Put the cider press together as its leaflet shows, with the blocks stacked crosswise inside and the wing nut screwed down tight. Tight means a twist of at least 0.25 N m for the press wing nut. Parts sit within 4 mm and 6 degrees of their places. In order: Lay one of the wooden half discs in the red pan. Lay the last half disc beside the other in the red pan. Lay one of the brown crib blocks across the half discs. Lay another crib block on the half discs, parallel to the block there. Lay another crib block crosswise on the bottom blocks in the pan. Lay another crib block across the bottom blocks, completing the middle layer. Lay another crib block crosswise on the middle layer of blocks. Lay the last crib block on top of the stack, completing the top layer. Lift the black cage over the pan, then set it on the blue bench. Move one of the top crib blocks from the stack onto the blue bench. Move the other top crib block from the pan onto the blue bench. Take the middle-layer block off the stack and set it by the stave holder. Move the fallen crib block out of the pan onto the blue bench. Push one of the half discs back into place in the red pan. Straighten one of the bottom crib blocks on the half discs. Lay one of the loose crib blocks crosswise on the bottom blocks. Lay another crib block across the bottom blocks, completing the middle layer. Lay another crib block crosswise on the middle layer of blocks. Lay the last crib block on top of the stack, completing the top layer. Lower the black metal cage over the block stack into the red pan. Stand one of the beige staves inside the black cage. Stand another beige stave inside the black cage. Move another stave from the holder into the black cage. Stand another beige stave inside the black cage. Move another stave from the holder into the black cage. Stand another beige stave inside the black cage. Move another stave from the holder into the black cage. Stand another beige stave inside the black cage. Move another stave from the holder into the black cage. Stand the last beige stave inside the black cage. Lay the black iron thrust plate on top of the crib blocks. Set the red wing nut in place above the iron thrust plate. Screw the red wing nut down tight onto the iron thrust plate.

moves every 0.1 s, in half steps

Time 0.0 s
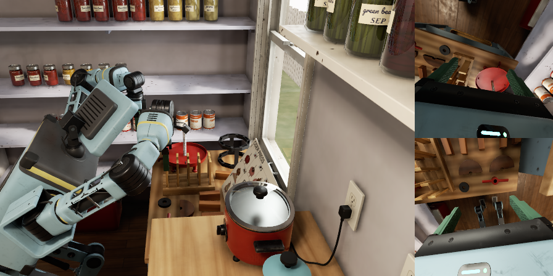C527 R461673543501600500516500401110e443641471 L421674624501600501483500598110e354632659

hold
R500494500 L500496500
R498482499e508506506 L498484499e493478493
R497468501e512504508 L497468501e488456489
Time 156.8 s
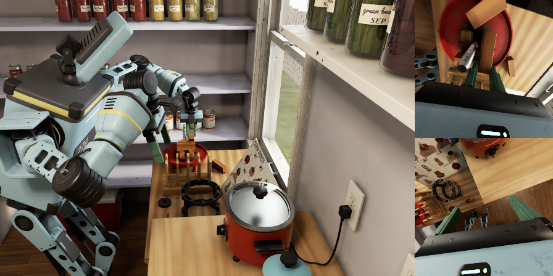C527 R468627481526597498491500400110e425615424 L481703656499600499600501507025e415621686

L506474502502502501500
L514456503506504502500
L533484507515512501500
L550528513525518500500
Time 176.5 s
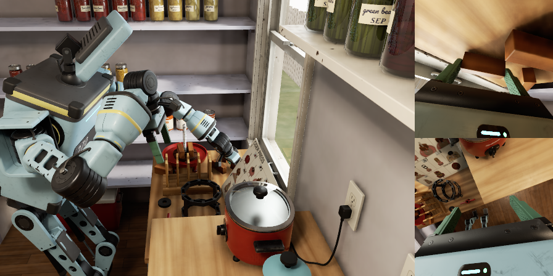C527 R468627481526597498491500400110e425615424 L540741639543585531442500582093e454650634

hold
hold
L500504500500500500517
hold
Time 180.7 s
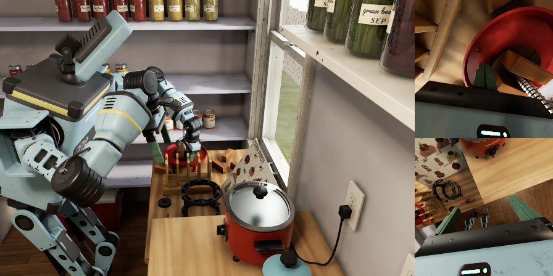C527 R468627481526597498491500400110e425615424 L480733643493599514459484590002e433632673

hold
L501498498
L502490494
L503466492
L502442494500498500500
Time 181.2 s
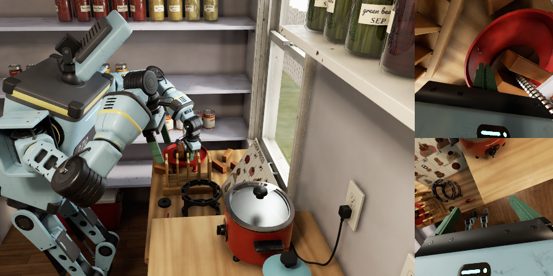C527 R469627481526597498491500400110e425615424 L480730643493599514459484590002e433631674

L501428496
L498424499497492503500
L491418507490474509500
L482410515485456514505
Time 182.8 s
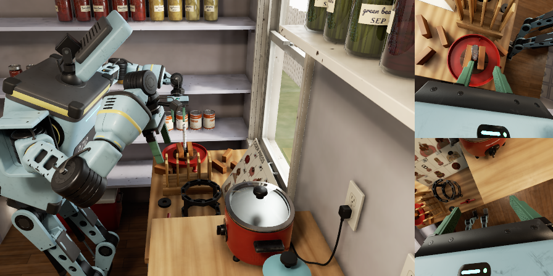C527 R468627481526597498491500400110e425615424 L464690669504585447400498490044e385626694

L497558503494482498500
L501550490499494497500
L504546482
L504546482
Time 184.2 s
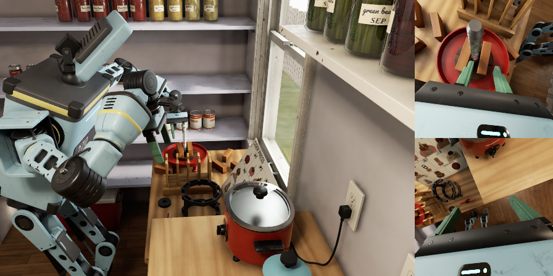C527 R468627481526597498491500400110e425615424 L464711665511582444402499480044e390627693

L500504500
L499524502502502501500
L499546502
L499554502
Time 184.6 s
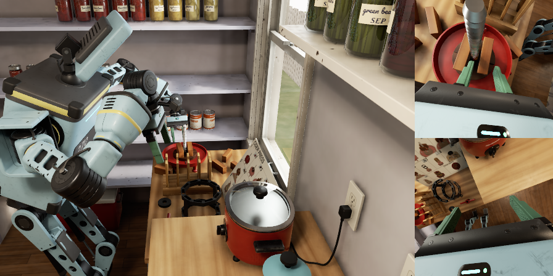C527 R468627481526597498491500400110e425615424 L464718665510582444402499481044e393628692

L499548504502500501500
L499534502
L500520500
L500510500
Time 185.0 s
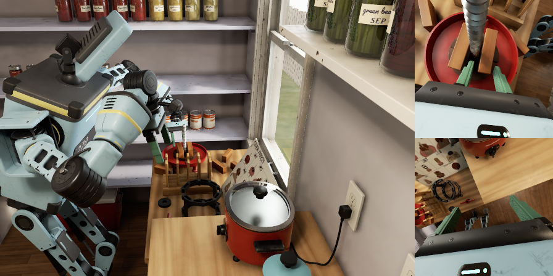C527 R468627481526597498491500400110e425615424 L464724665510583445402499481044e398629691

L500504500
hold
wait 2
L500500500500500500470
hold
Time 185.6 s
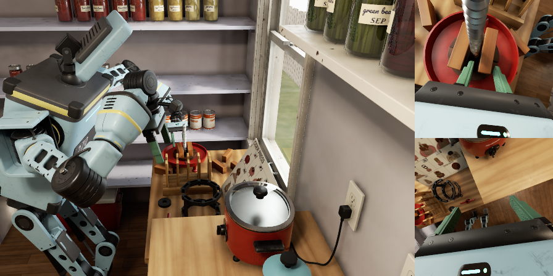C527 R468627481526597498491500400110e425615424 L464725665510583445402499481041e398630691

hold
hold
hold
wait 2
L500496500
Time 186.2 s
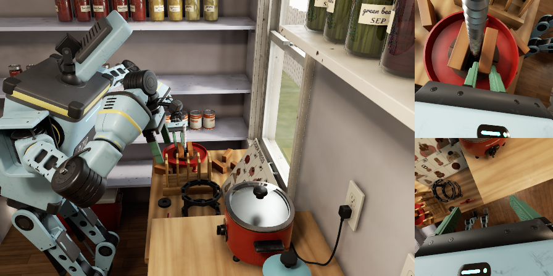C527 R468627481526597498491500400110e425615424 L464725665510583445402499481025e398630691

L500494500500502500500
L501496504498508499500
L503500510498514499500
L503502510498516499500
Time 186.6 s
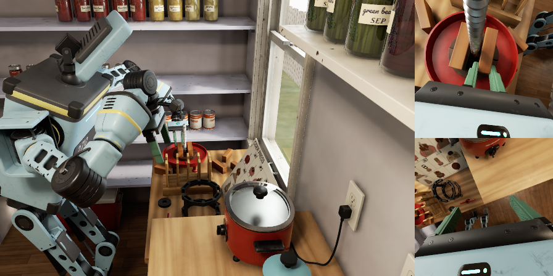C527 R468627481526597498491500400110e425615424 L464724667506582443401499488025e400630691

L503502510496516499500
L502504507498510499500
L501508503
hold
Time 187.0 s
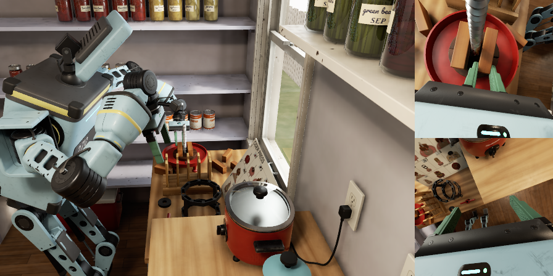C527 R468627481526597498491500400110e425615424 L464725668503581442400499494025e403631690

L500506500500500500500
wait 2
L500502500
L500500500
L497500501
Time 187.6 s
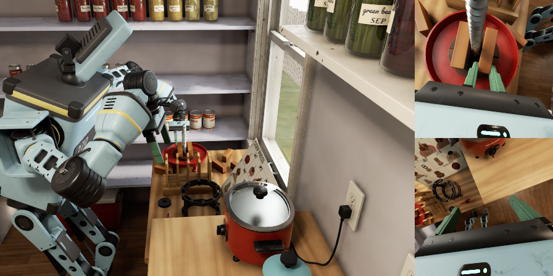C527 R469627481526597498491500400110e425615424 L464725668503581442400499494025e403631690

hold
L497500501
L500500500500500500510
L500500500500500500509
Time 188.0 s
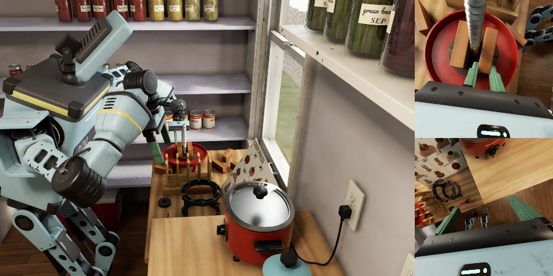C527 R468627481526597498491500400110e425615424 L464725668503581442400499494025e403631690

hold
hold
L500496500
L500470500
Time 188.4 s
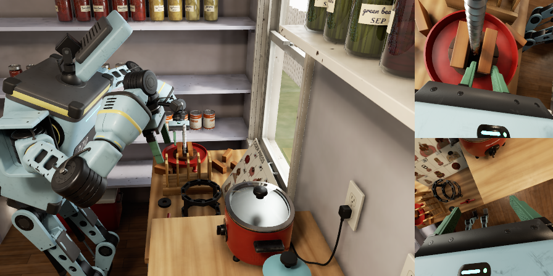C527 R469627481526597498491500400110e425615424 L464724668503581442400499494034e403631690

L504446499
L528446504504492501500
L557462507508486503500
L583482510512480502500
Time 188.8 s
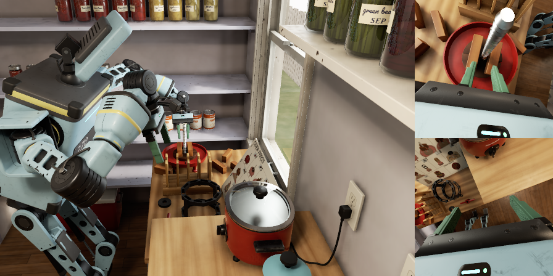C527 R468627481526597498491500400110e425615424 L472714669506584446401499487034e401628691

L599498509514478503503
L603508502516474503500
L601516491518472504505e580502464
L590526472518472504500e577500461
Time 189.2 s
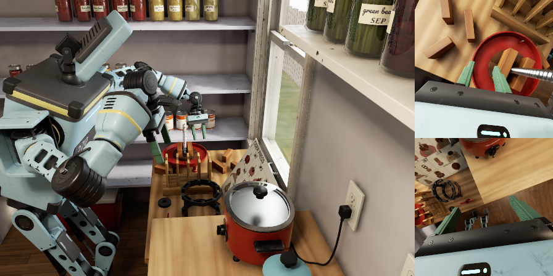C527 R468627481526597498491500400110e425615424 L494716668513590458405499468042e417629685

L583532457517474506506
L570542446516474508500
L560544438517474506506
L549542439515478505500
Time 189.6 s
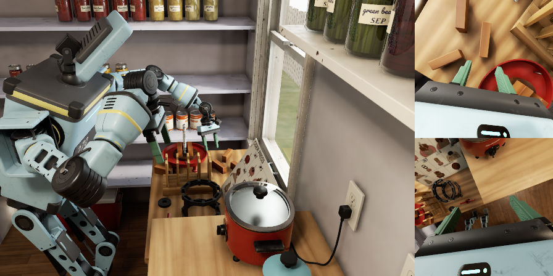C527 R469627481526597498491500400110e425615424 L508725656515595473413500450054e432631674

L543536445511482506500
L530526464507486505500e534518463
L515514480503492503500e515514480
L505504493502496501500
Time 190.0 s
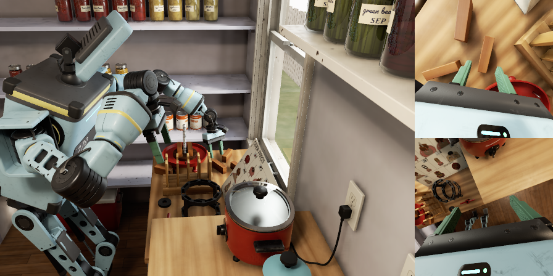C527 R469627481526597498491500400110e425615424 L513730649514597478418499443054e440634666

L501502496
hold
hold
L503518499
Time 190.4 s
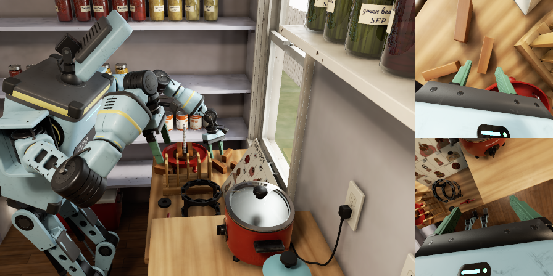C527 R468627481526597498491500400110e425615424 L513730648515597478418500443054e440634665

L503538497
L501548496
L501544498
L500532500
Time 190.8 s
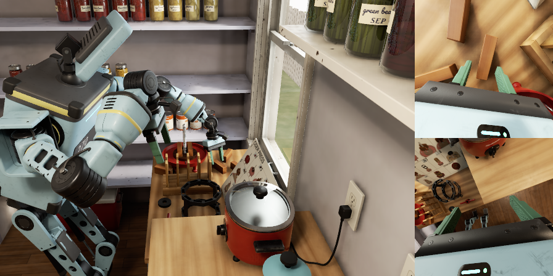C527 R469627481526597498491500400110e425615424 L514740647515597478418499443054e442641662

L500520500
hold
L500504500
L500500500502500501500
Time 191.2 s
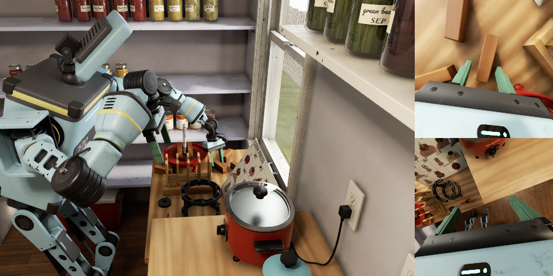C527 R468627481526597498491500400110e425615424 L514742647515597478418500443054e442643660

L500500500
hold
L500502500500500500462
L500500500
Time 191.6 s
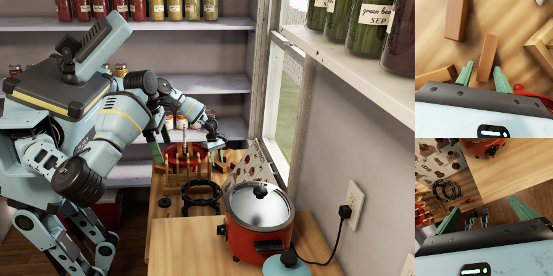C527 R468627481526597498491500400110e425615424 L514742647514597479418500443038e443643660

hold
hold
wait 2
L500494500
L498468499
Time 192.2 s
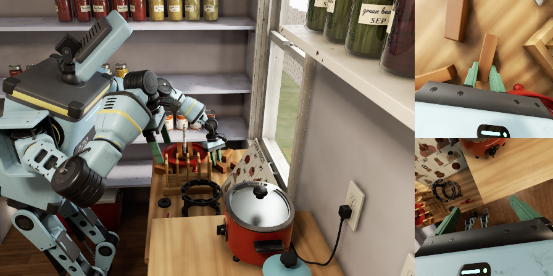C527 R469627481526597498491500400110e425615424 L514741647514597479418500443025e443643660

L494438498500498500500
L484422499498484499500
L472422496497470501500e460438554
L464422494497464501500e449450556
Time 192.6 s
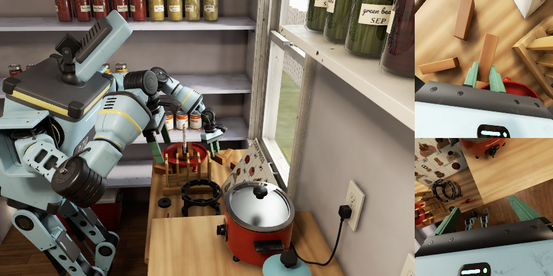C527 R469627481526597498491500400110e425615424 L511726647517597481425500434025e437630670

L461424491499462502500e442460552
L460424492499462502500e442470545
L458432494497462501500
L449446493497460501500
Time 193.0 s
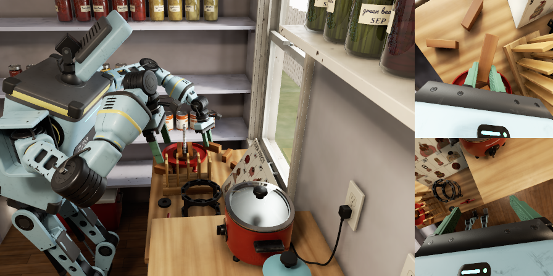C527 R468627481526597498491500400110e425615424 L502710646522597486446500416025e425623680

L440460490499460502500
L428478488499462502500
L420490487499462502500
L415498487499460502500
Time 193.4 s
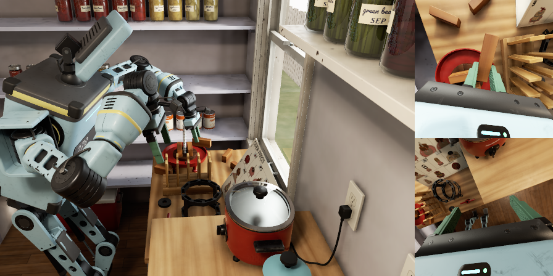C527 R469627481526597498491500400110e425615424 L487704644526596493473501404025e412622687

L415502489499460502500
L416504492499460502500
L423506496499464502500
L448514516499476502500
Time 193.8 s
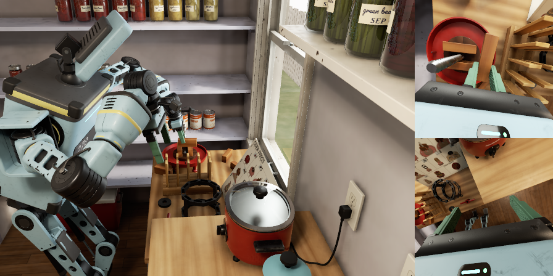C527 R468627481526597498491500400110e425615424 L470704643527596501501500400025e400625691

L473520535
L488518534
L495510520
L500504506500498500500
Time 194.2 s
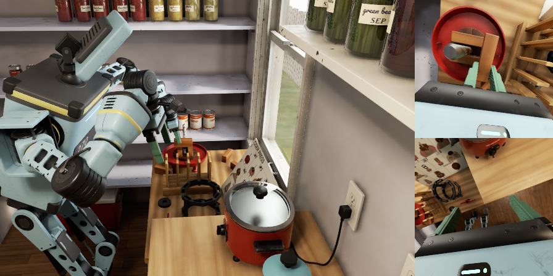C527 R468627481526597498491500400110e425615424 L466707649526597501505500400025e394626692

L499500502
hold
hold
hold
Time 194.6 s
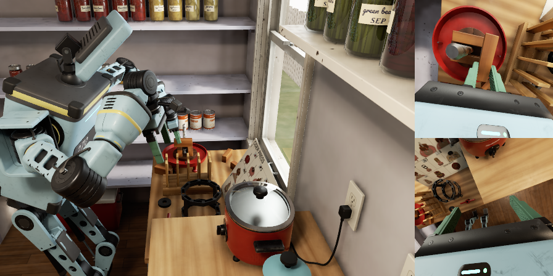C527 R468627481526597498491500400110e425615424 L466708649526597502506500400025e394626692

L505508515
L507516528503498499500
L504524525
L504528512501498498500
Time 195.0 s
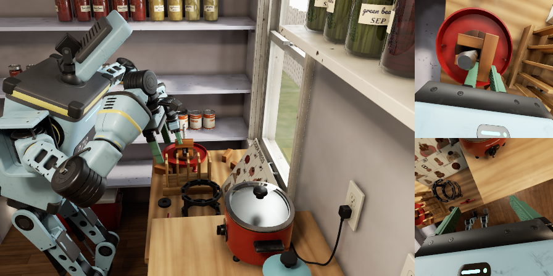C527 R469627481526597498491500400110e425615424 L467711653526597503507501400025e394627692

L503524503
L500516500
L497510501
L497512501
hold
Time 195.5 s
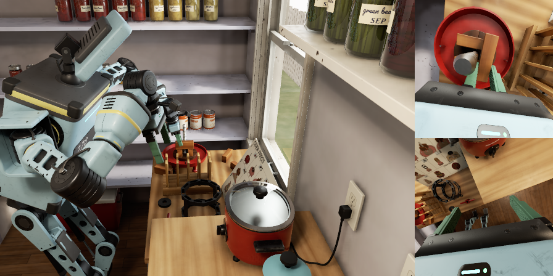C527 R468627481526597498491500400110e425615424 L467713654527596503508501400025e395627692

hold
L502500501500500500500
hold
hold
hold
